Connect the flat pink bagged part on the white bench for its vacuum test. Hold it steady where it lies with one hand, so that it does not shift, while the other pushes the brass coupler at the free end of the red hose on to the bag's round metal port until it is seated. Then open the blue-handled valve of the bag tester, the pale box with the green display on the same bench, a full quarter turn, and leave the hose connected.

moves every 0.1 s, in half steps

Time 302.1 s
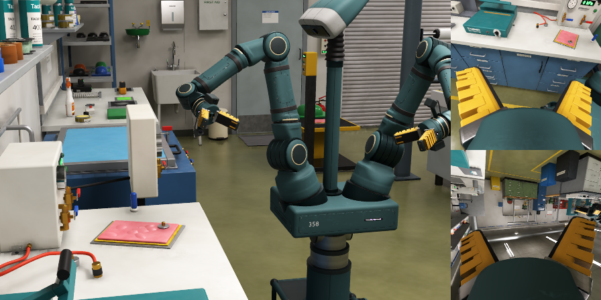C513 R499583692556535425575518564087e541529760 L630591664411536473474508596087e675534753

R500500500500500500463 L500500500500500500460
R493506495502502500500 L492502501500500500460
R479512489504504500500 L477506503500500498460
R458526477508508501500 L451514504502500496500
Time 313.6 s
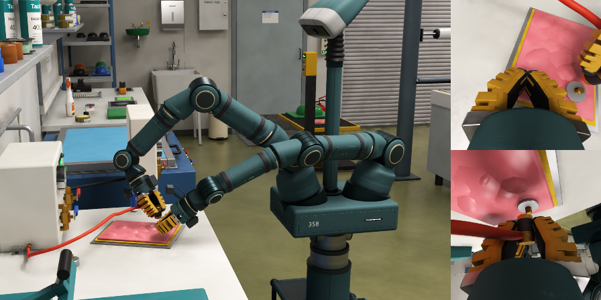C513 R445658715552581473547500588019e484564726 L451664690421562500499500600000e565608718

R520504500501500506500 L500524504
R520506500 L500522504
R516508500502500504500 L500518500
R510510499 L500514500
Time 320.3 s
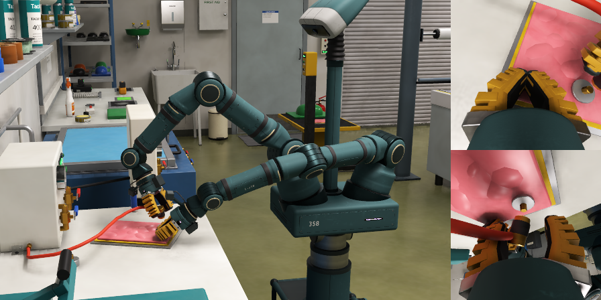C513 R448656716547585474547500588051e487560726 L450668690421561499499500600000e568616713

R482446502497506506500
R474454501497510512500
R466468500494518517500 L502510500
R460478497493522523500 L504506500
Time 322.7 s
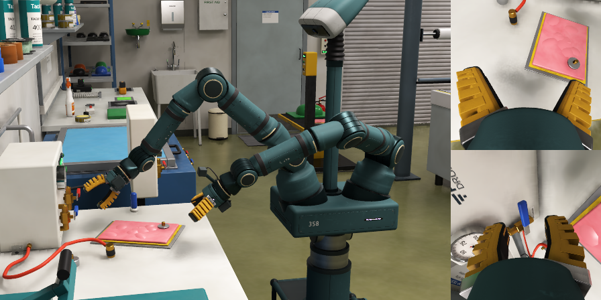C513 R395645712424555466555583512051e490556728 L476646677421561500500500600087e593587695

R490500499499506508500
hold
hold
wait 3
L500502500
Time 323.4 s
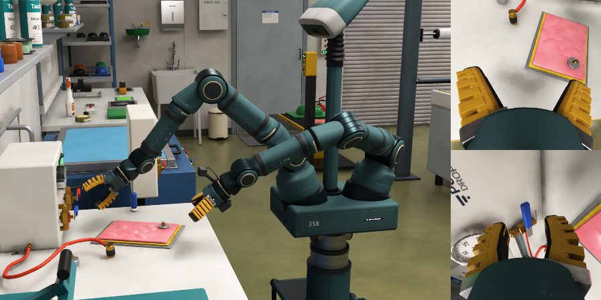C513 R394645711422553467553584511051e490557726 L476646677421561500500500600087e593587695

R498500500
hold
hold
hold
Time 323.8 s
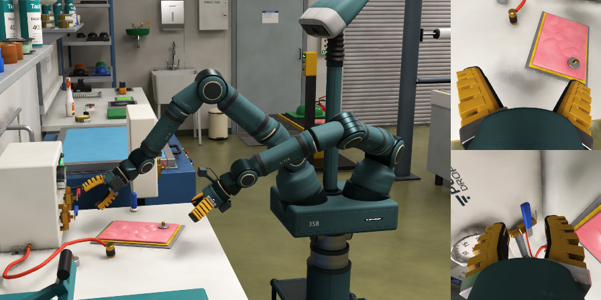C513 R394645711422553467553584511051e489557726 L476646677421561500500500600087e593587695

R505500495498498496500
R508502485499494490500
R513502475500490480500
R516504466501486474500
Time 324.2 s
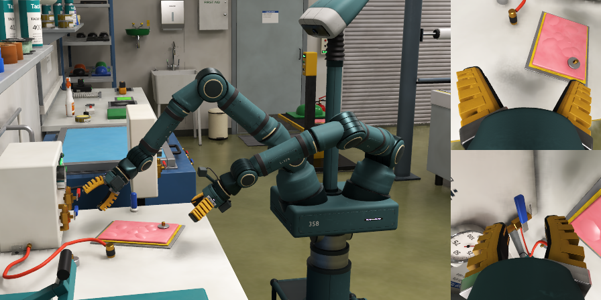C513 R396646708429561463560579513051e490556728 L476646677421561500500500600087e593588695

R516502468501486472500
R516500470501488474500
R516500470501488474500e500502498
R520502464499486472500e501508476
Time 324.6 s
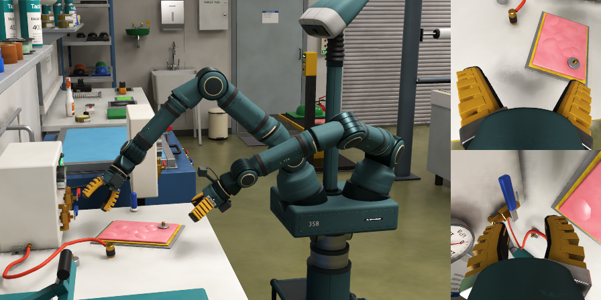C513 R399646701445572458572566520051e490556731 L476646677421561500500500600087e593588695

R523506458500482466500
R523506456502482464500
R521508458502484464500
R519510456502484464500
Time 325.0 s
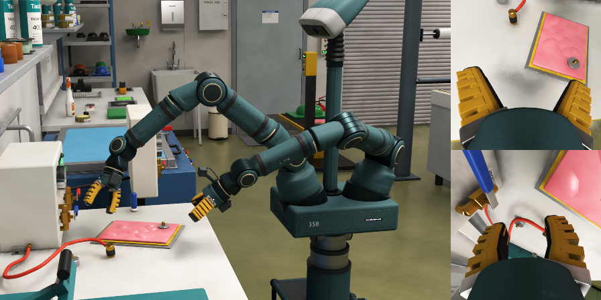C513 R404647692470583453583546530051e489559725 L476646677421561500500500600087e593588695

R515512458502482464500
R513514457502482464500
R511514455500482464500 L500500500
R511514455500482466500
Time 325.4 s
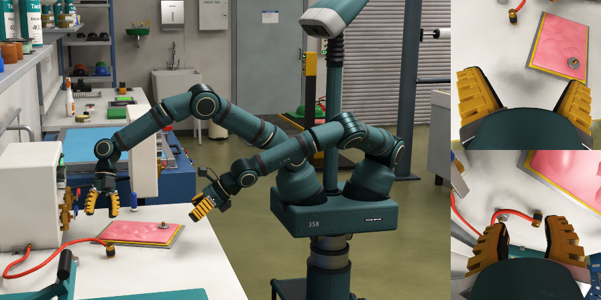C513 R406649683499588453588524541051e483569719 L476646677421561500500500600087e593588695

R509514455500484466500
R511514455500484468500
R511514461500484470500
R508510471501488476500
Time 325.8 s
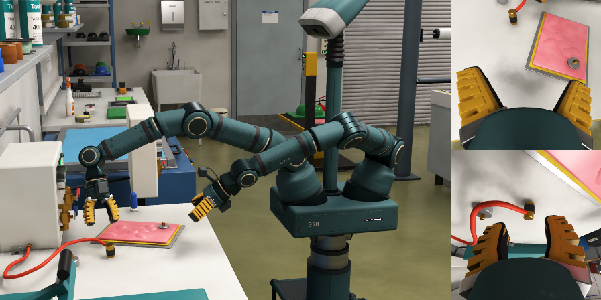C513 R409652675523586455586504551051e476583715 L476646677421561500500500600087e593588695

R504506482500494484500
R503502490
hold
R500500500500498500500
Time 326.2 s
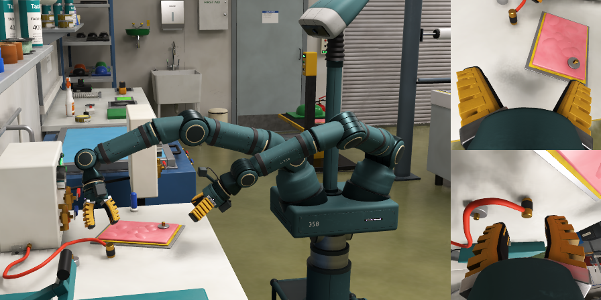C513 R409653673528585455585500553051e474589715 L476646677421561500500500600087e593588695

hold
R500502500500500500500
hold
hold
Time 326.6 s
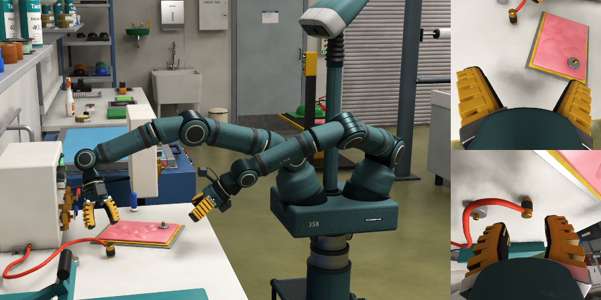C513 R409653673528585455585500553051e474589715 L476646677421561500500500600087e593588695

R503510494506496501500
R508522487512494501500
R515536476520490502500
R518542470524486505500
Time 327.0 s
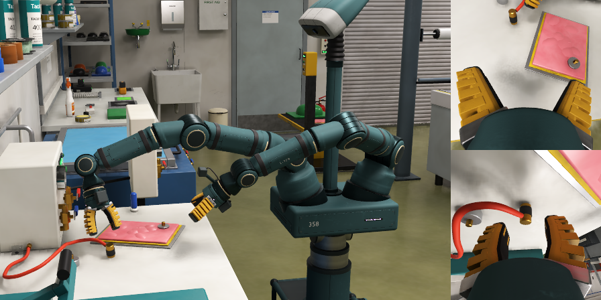C513 R411658669529589466582495558051e475592712 L476646677421561500500500600087e593588695

R520550466526484503500
R518548468524486503500
R515542476518490502500
R512534483512494503500
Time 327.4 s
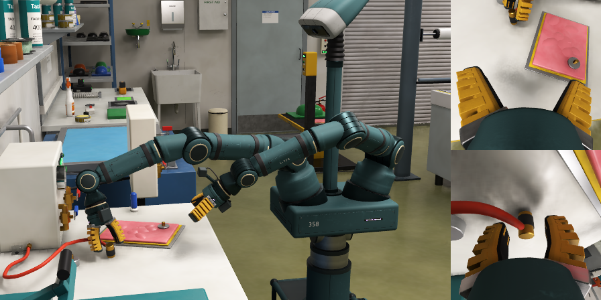C513 R415667664530594482576488563051e476601704 L476646677421561500500500600087e593588695

R509524493
R506516497
R502508500
hold
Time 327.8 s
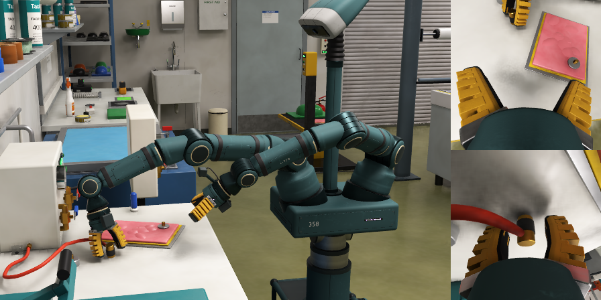C513 R416670663529594483576488564051e477602702 L476646677421561500500500600087e593588695

R500500500
R500498500500500500460
R500500500500500500460
R500500500500500500460
hold
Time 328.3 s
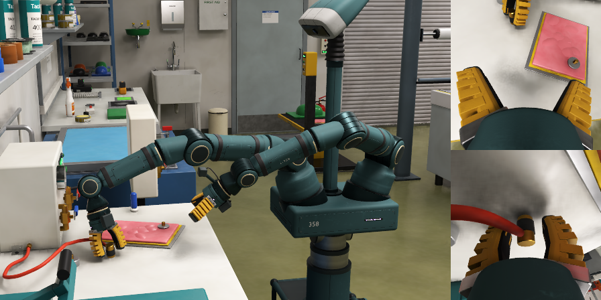C513 R416670663529594483576488564036e477602702 L476646677421561500500500600087e593588695

R500500500500500500465
hold
hold
hold
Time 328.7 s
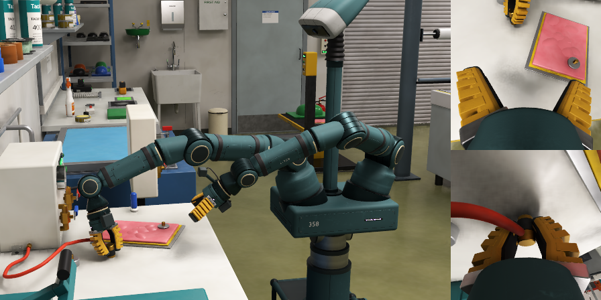C513 R416670663529594483576488564019e477602702 L476646677421561500500500600087e593588695

hold
hold
hold
hold
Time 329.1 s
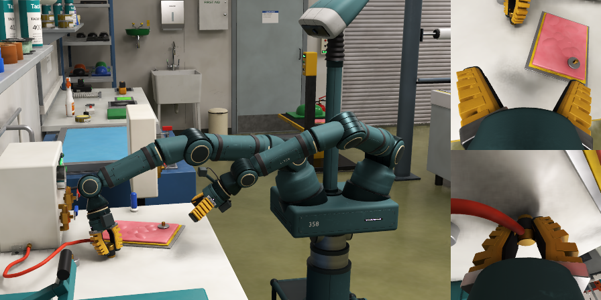C513 R416670663529594483576488563017e477602702 L476646677421561500500500600087e593588695

R500494500
R502484502
R507470513494496501500
R517460530488494503500
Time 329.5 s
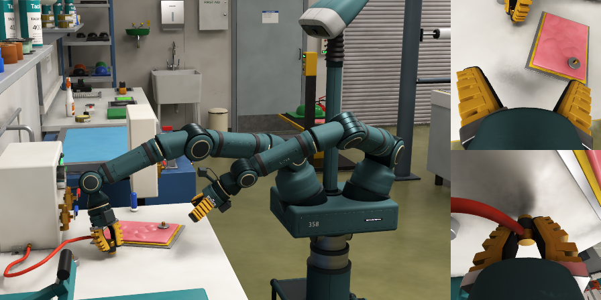C513 R416666665529594481575490565017e477598703 L476646677421561500500500600087e593588695

R528456552484490502500
R540460571482486502500 L500500502500500500460
R548472584484484502500 L491506505500500500460
R554482591490482501500 L480512514500500500460
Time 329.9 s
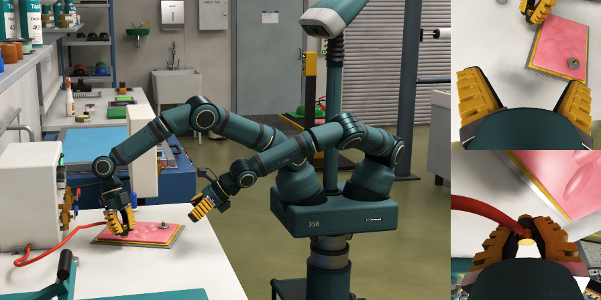C513 R425659680530592473569499573017e482577710 L475647677421561500500500600087e592588695

R555490593496482500500 L465522524
R555494595500480500500 L452528532
R557496595500480500500 L441536541500500500460
R555496593500480498500 L439536541500498500460
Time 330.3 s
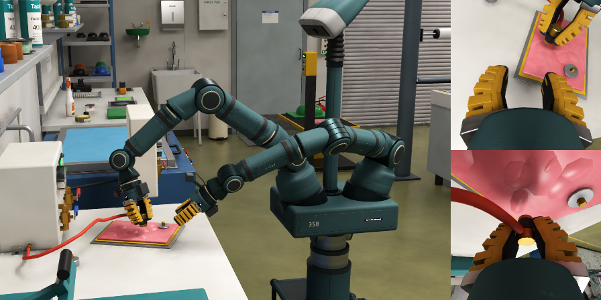C513 R437658699533591476558501581017e487564719 L465653684421562500500500600048e583594701

R552496589502482498500 L441538539500498500460e440540547
R547498582502484500500 L444536534498500500460e446544548
R537498565500488500500 L451534522498500502475
R525498541500492498500 L460530511
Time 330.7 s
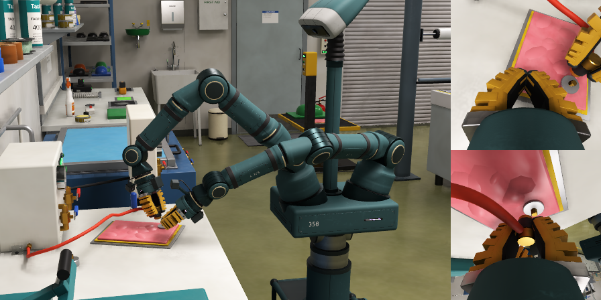C513 R445658714535591480549500587017e491557725 L454660690421561500500500600000e572603709

R514498520 L471524503
L484514500500500500500
L494506499
hold
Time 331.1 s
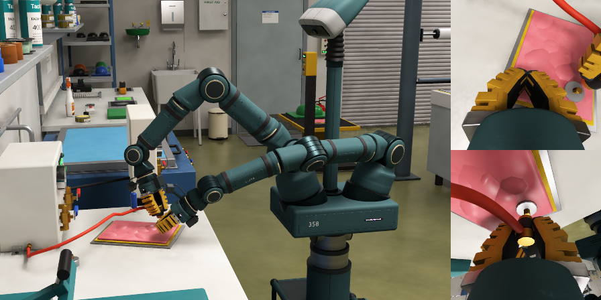C513 R446658715536591481548499588017e491556726 L451663690421561500500500600000e568610713

R500500500
hold
R502500502500500502500 L500502500
R506502501503500508500 L500506502
R510504499504500515500 L500512502
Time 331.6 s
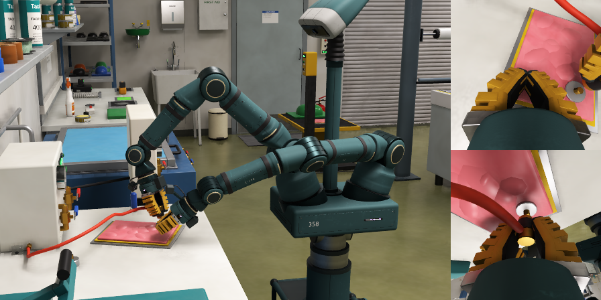C513 R447658715533593482548500588017e492555726 L451664691421561500500500600000e568611713

R515506496508500521500 L500520500
R517510496509500523500 L500524500
R510512497506500517500 L500522500
R504512500503500508500 L500518500
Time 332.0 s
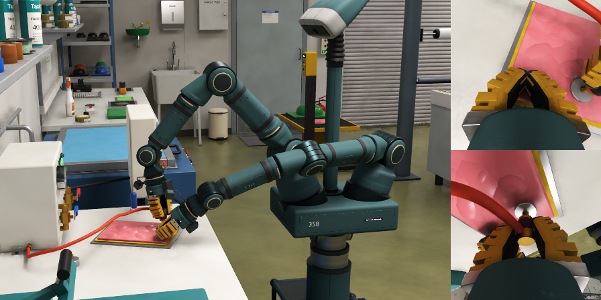C513 R449660715521597487548502588017e496551726 L451668691421561500500500600000e567614713

R500512502 L500514500
R502514500 L500512500
R500516500
R500522500
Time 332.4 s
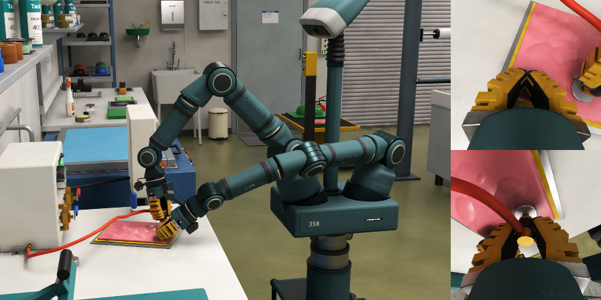C513 R449662715520597487548502588017e496552725 L451668691421561499499500600000e567615714

R500526500
R502530500
R502530502
hold
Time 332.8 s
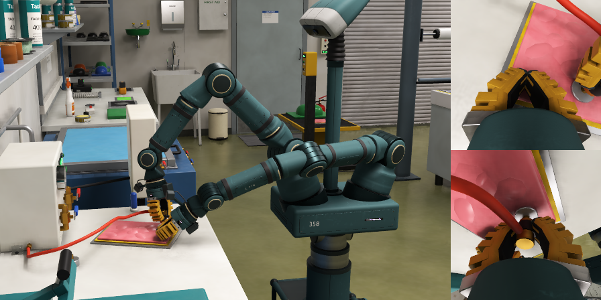C513 R449663715519597486548503588020e495553725 L451668691420561499499500600000e567615714

hold
hold
hold
R502518502
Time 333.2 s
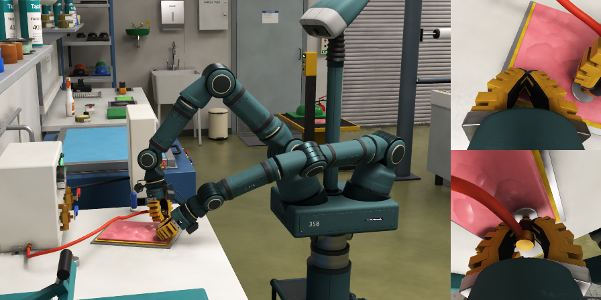C513 R449663715519597486548503588021e495553725 L451668691420561499499500600000e567615714

R502514502
R502506502
R502500502
R502498500
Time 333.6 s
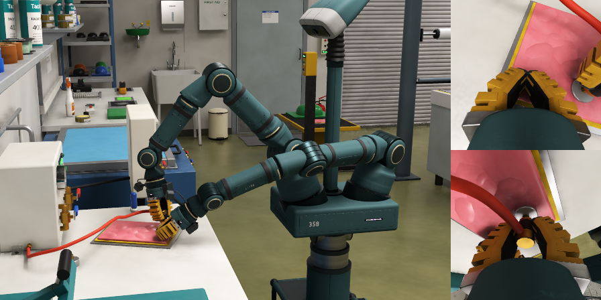C513 R449662715520597487548502588018e496552725 L451668691421561499499500600000e567615713

R502498500
hold
hold
R502500500
R502496500
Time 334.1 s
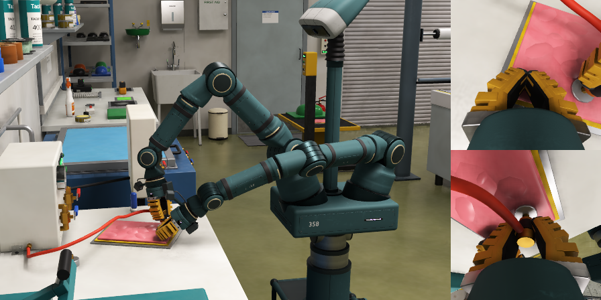C513 R449662715520597487548502588017e496552725 L451668691421561499499500600000e567615713

R502494500
R502494500
hold
hold
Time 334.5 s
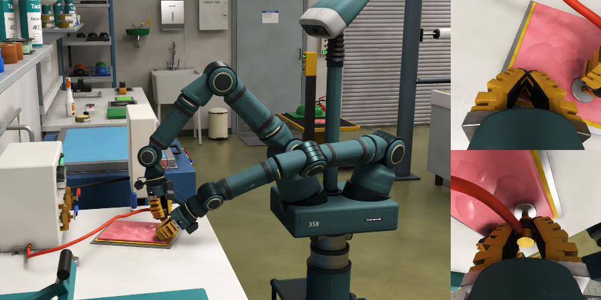C513 R450661715520597487548502588017e497551725 L451668691421561499499500600000e567615713

hold
R500496500501496506500
R500494500503492512500
R500492500502490516500
R500494498502490514500
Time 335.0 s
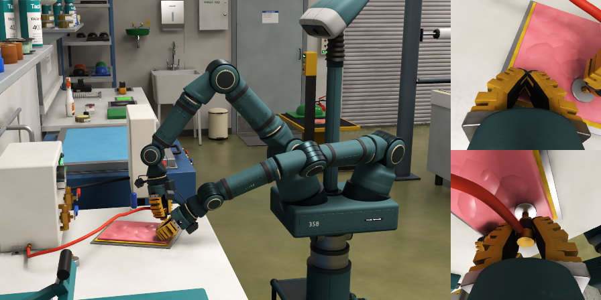C513 R450660715514598489544504590016e499549726 L451668691421561499499500600000e567615713

R500496498501494510500
hold
hold
R498502500
